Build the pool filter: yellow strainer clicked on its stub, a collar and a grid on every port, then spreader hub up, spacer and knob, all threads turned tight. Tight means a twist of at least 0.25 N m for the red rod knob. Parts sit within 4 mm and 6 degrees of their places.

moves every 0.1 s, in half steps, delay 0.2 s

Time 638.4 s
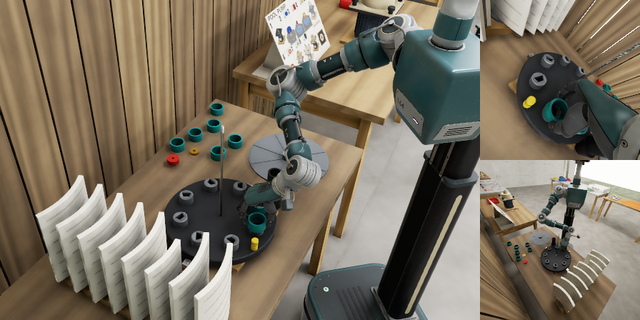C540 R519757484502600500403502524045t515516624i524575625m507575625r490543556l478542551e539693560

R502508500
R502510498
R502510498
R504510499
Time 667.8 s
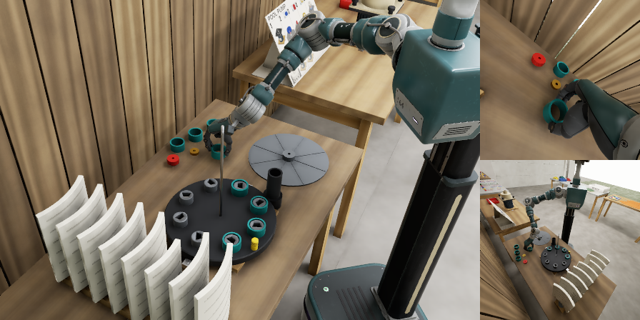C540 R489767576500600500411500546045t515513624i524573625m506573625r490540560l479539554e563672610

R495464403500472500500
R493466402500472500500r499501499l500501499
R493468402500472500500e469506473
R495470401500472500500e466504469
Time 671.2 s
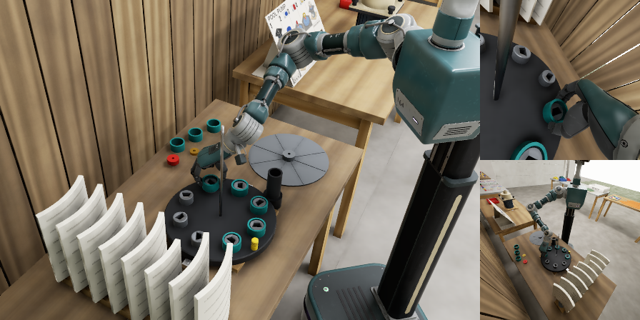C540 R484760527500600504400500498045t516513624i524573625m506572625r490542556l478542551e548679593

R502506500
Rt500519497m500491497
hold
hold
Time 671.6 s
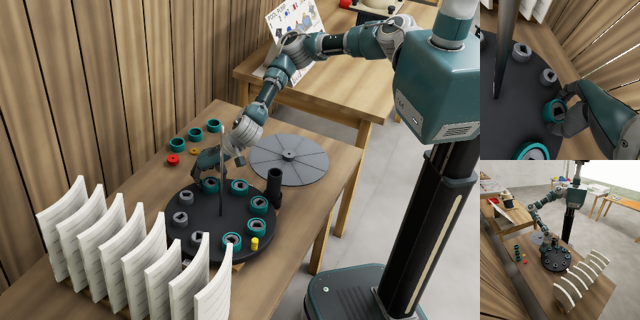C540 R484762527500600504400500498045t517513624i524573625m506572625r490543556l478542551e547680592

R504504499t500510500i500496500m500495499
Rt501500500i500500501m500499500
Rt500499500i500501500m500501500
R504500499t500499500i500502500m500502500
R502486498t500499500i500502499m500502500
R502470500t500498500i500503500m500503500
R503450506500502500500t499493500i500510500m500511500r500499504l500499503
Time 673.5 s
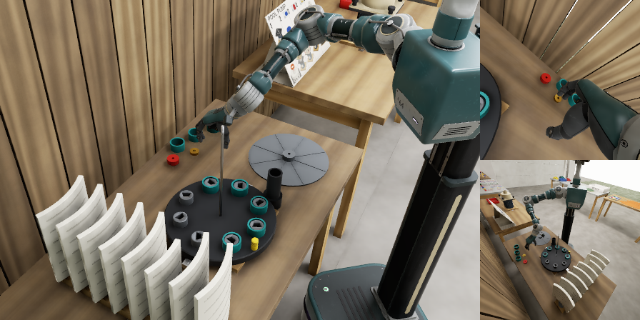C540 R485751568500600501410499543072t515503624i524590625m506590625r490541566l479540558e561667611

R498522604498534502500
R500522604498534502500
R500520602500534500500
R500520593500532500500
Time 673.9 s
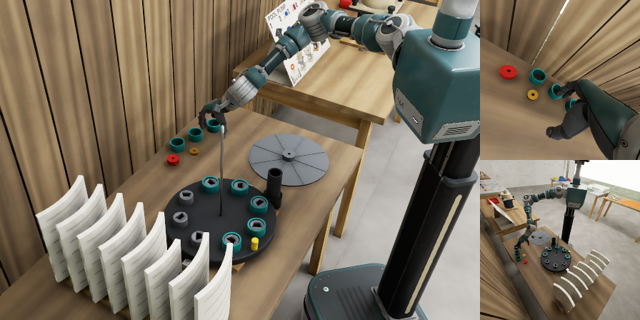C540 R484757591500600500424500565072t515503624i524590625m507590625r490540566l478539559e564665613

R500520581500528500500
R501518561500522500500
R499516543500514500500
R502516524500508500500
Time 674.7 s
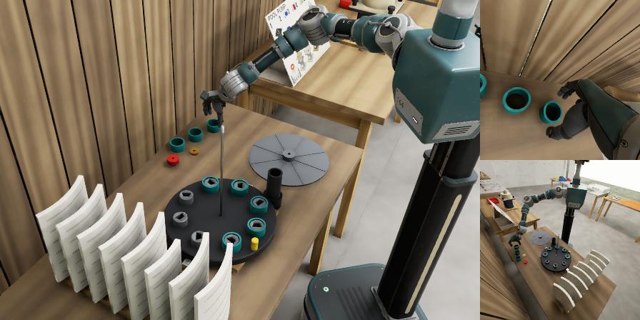C540 R484765618500600499448501585072t515503624i524590625m507590625r490540566l478539559e565669612

hold
hold
R502502498t500502500i500497500m500497500
R501508496t500505500i500495500m500495500
R501512496i500495500m500495500e488506492
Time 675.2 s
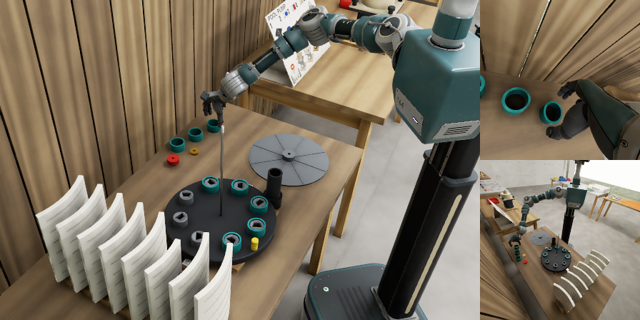C540 R484766618499600499448500585072t515503624i524589625m507590625r490540566l478539559e565669612

R502514498t500504500i500495500m500495500
R502514498t500504500i500495500m500495500
R502516500t500504500i500495500m500495500
R502514500t500504500i500495500m500495500
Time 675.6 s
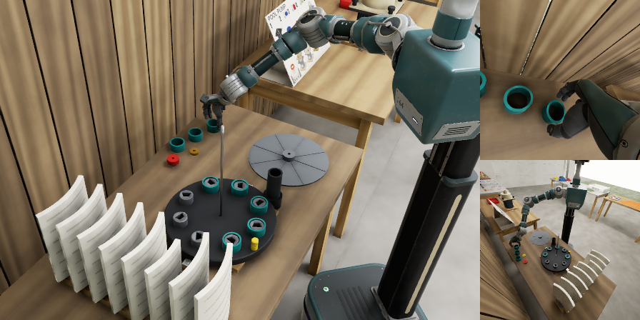C540 R483769617499600499448500585060t515508624i524583625m507583625r490540566l478539559e563670611

R502510498t500504500i500495500m500495500
R504504497t500504500i500495500m500495500
Rt500504500i500495500m500495500
Rt499500500i500498500m499500500
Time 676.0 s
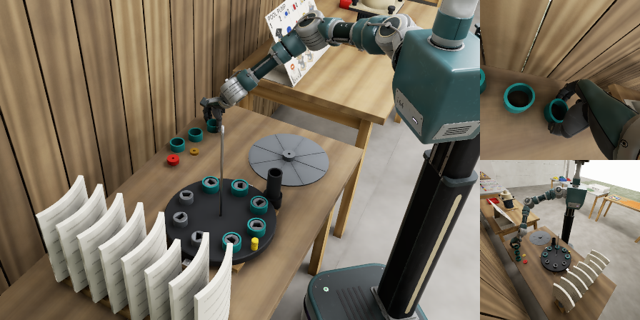C540 R483772617499600499448500585049t515513625i524576625m507577625r490540566l478539559e562672610

R502498500t500507499m500498499
Rt501514498i499496499m500495498r500500497l501501498
Rt501519497i499492499m500492498
R502496498t501517498r500500497l501500497
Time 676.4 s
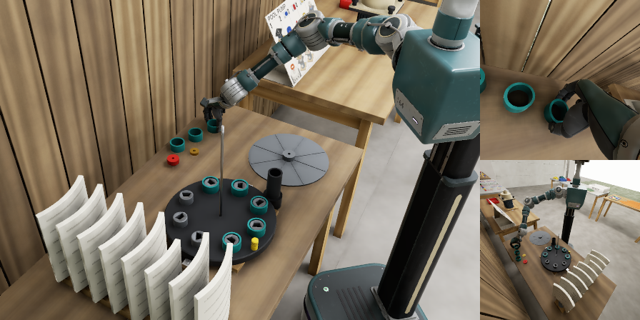C540 R484772617499600499448500585046t515514624i524575625m506576625r490540566l478539559e563672610

R501480496t501518497i499490498m500490498r500500497l500500498
R500462490r500500497l500500498
R499444472500496500500r500500497l500500498
R497436450500494500500
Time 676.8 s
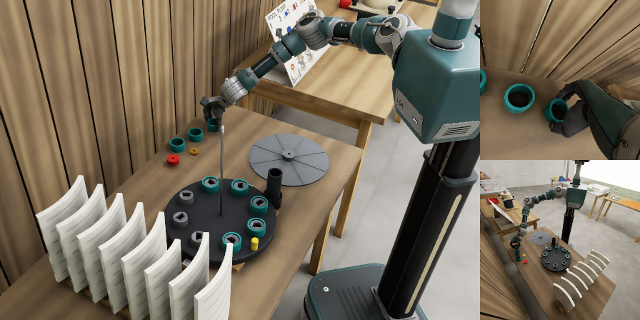C540 R483769617499600499448500585044t515516624i524574625m506575625r490540561l479540556e563671610

R493430428502490500500r500501497l500501498
R489434415502488500500
R488438407500488500500l500501498
R487442405500488498500r500501499l500501498e478492488
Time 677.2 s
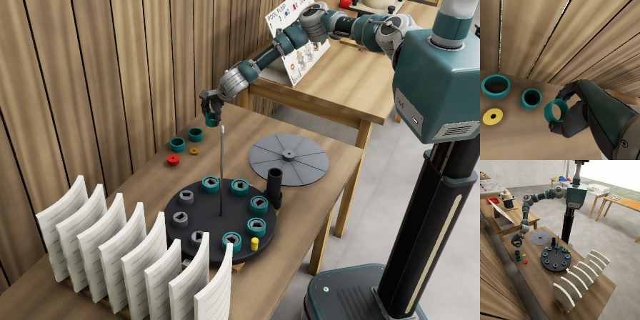C540 R482756605499600500443500582044t515515624i524574625m507575625r490540558l479541553e564666613

R487444403500488498500
R485444403500488500500
R487446403500486500500r499501499
R485444405500486500500
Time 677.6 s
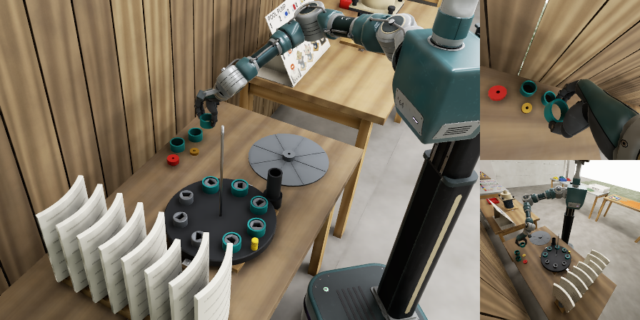C540 R478744585500600500436500577044t515515624i524574625m507575625r490541557l478542551e560664611

R485444405500488500500
R485446403500488500500e459500465
R484446401500486500500e457498461
R486446401500486500500e456498457
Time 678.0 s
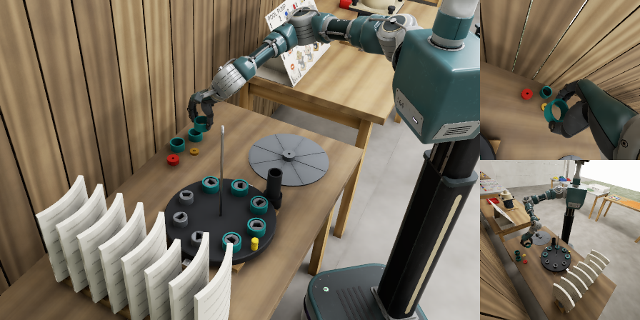C540 R475732565500600500429500571044t515515624i524574625m507575625r490542556l478542551e553666605

R489448402500488500500e457500453
R491448402500488500500e456498449
R492450400500488500500e455498443
R494452399500490500500e457496439
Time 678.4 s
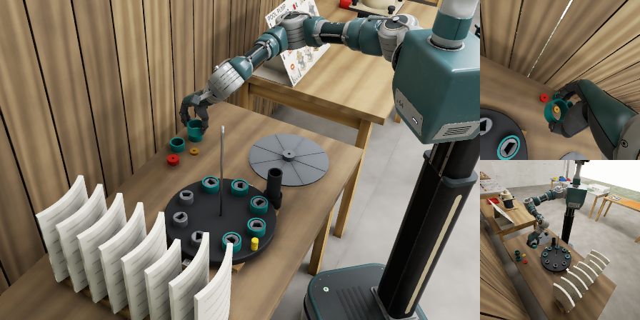C540 R471721545500600500423500564044t515515624i524574625m507575625r490542556l478542551e544665596

R498456397498490500500e458494434
R502458394498488500500
R503464394500486500500
R505472393500486500500
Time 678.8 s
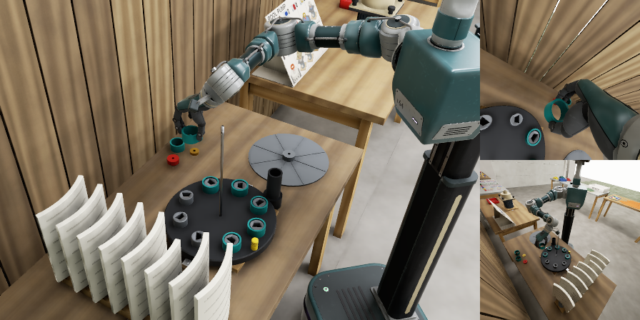C540 R470712523500600500418500557044t515515624i524574625m507575625r490542556l478542551e534664583

R511484390500484500500
R515498392500482500500e476498423
R520520395500480500500e483504430
R523540402500478500500
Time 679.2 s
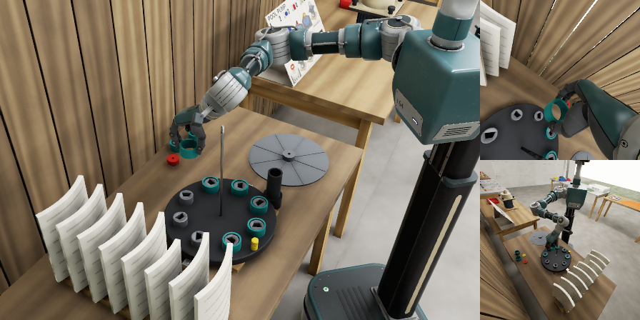C540 R471707500500600500412500548044t515515624i524574625m507575625r490542556l478542551e527664567

R524564419500478500500
R523580433498480502500
R520594450498484502500
R516600463500488500500e513542471
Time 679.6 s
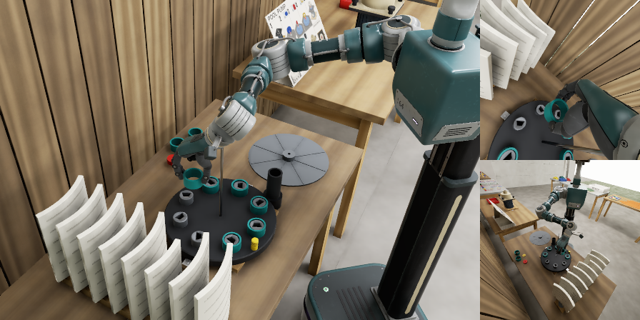C540 R475717481501600500406501533044t515515624i524574625m507575625r490542556l478542551e525668553

R512602474500492500500e514540475
R509598482500494500500e517540479
R508584490500496500500e516534485
R505564495
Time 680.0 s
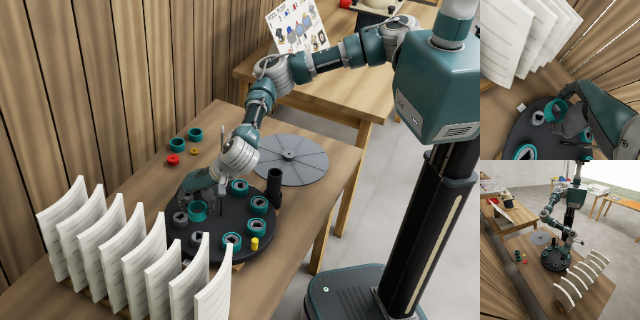C540 R478739474501600500403501525044t515515624i524574625m507575625r490542556l478542551e528677547

R504544497
R502528500
R502518500
R502512500
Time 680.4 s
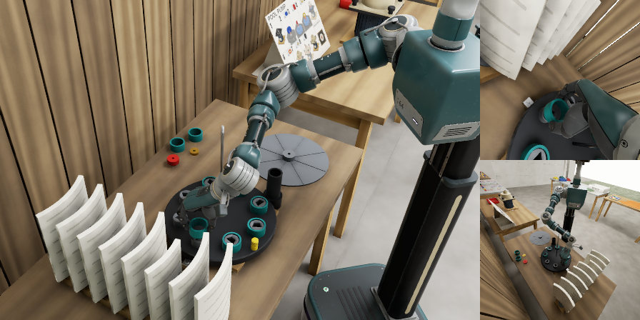C540 R478751473501600500403501524044t515515624i524574625m507575625r490542556l478542551e530683544

R502506498
hold
hold
hold
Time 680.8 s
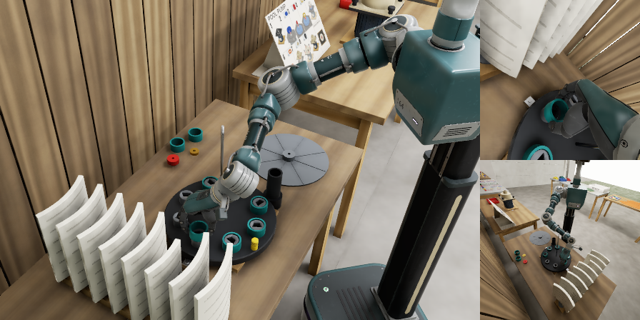C540 R478754473501600500403501524044t515515624i524574625m507575625r490542556l478542551e531684543

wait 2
R502500498500500502500
R503500495
R503502495
R502506498502500500500
R502510500
R504510499
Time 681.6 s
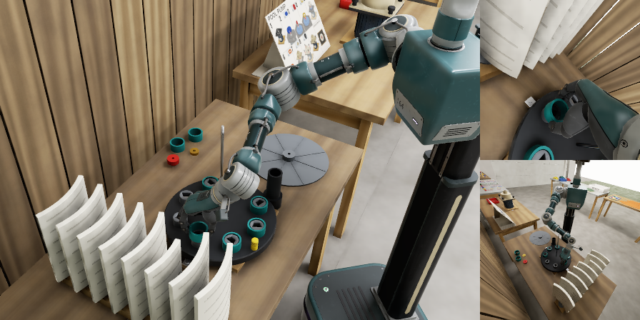C540 R478754472500600500403500524044t515515624i524574625m507575625r490542556l478542551e531685543

R504508497
R502510498
R502510498
R502510500
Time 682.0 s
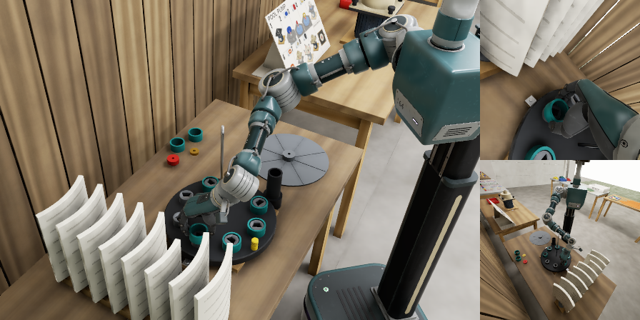C540 R478756472500600501403500524044t515515624i524574625m507575625r490542556l478542551e532686542

R502508500
R502508500
R502508500
R502510500t502518497r500501499
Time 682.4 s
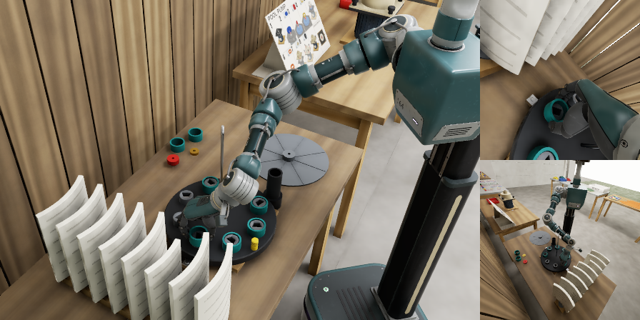C540 R478759472500600501403500524044t515515624i524574625m507575625r490542556l478542551e532687541

R502510500
R502510500
R502506498
R504502497
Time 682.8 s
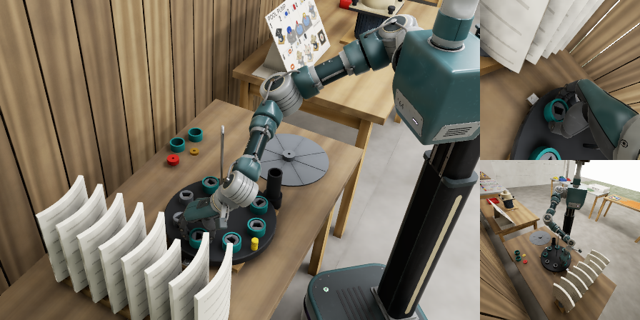C540 R478761472500600501403500524044t516515624i524574625m507575625r490543556l478542551e533688541

R504502499
hold
hold
Rt500509499i499496499m500495499
R502504500t501500500i500499500m500499500
